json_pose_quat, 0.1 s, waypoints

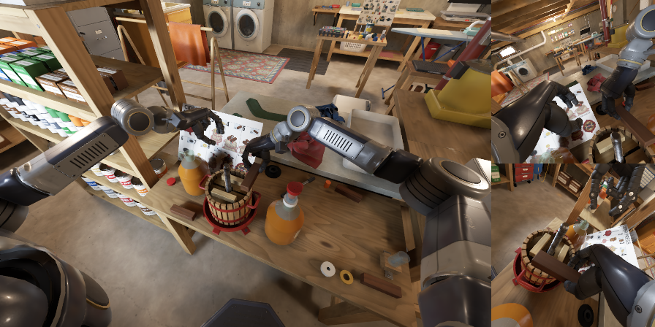R 538 26 1010, -12 3 -99, 29 96 0, 24, tips 15 27 124, 24 66 125, 6 66 125, -10 43 56, -22 42 51. L 559 156 1120, 16 -43 -89, -89 33 -32, 29, tips 15 -25 124, 23 -68 125, 6 -69 125, -10 -40 66, -21 -40 60. Base. Camera 114 11 1492, 67 8 -74, 12 -99 0
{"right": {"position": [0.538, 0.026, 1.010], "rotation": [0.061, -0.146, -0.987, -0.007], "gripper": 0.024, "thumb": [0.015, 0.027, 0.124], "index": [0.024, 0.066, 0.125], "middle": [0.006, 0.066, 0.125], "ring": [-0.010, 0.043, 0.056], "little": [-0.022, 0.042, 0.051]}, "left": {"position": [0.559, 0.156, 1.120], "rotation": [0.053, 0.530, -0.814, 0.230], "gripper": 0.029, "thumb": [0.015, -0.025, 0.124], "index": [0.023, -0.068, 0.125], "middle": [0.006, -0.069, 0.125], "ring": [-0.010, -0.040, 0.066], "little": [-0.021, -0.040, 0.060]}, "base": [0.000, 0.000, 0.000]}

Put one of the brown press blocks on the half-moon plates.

{"right": {"position": [0.515, 0.070, 1.003], "rotation": [0.057, -0.146, -0.988, -0.008], "gripper": 0.009, "thumb": [0.017, 0.056, 0.113], "index": [0.022, 0.051, 0.120], "middle": [0.005, 0.051, 0.119], "ring": [-0.011, 0.043, 0.056]}, "left": {"rotation": [0.051, 0.532, -0.815, 0.224], "thumb": [0.015, -0.024, 0.124], "middle": [0.005, -0.068, 0.125], "little": [-0.022, -0.039, 0.059]}}
